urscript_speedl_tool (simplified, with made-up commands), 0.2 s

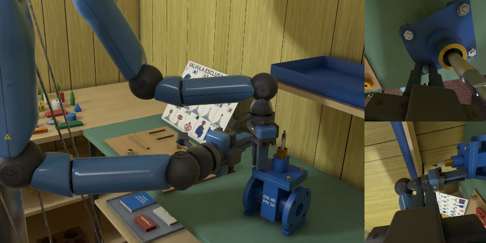R 161 406 921, 69 0 72, 0 100 0, 7. L 229 537 1059, 4 100 0, 22 -1 -98, 19. Base. Camera 1497, 1 37 93, 100 -2 0

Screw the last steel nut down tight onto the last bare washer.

right: speedl(in_tool([0.000, 0.000, 0.000, 0.00, 0.00, 0.00]), a=5)
right: rq_move(232)
left: speedl(in_tool([-0.001, 0.000, 0.004, 0.03, 0.01, -2.20]), a=5)
left: rq_move(203)
set_base([0.000, 0.000, 0.00])
